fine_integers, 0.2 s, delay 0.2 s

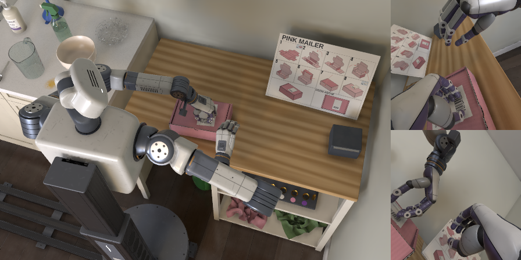R 370 -370 960, 88 -20 -44, 48 24 85, 16, tips 15 31 125, 21 63 126, 5 62 125, -13 63 121, -27 66 109. L 428 -242 898, -2 9 -100, -21 97 10, 26, tips 15 -27 124, 21 -67 125, 4 -67 125, -13 -68 121, -27 -70 109. Base. Camera -503 -559 2399, 49 19 -85, 26 -96 -7
37034,-36983,96034,13817,15615,6287,1634,1467,3113,12464,2108,6287,12558,451,6207,12477,-1259,6318,12112,-2726,6555,10923,42787,-24177,89753,3322,-31072,-1505,2564,1451,-2674,12424,2122,-6734,12546,359,-6741,12523,-1255,-6806,12147,-2725,-6984,10908,0,0,0

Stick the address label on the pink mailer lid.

37014,-36961,96081,13816,15615,6287,1639,1506,3061,12492,2110,6292,12557,454,6178,12493,-1258,6324,12109,-2700,6544,10872,42877,-25402,88748,3307,-31075,-1546,2599,1453,-2661,12425,2063,-6773,12504,336,-6739,12534,-1253,-6813,12144,-2702,-7020,10907,-2,-18,1
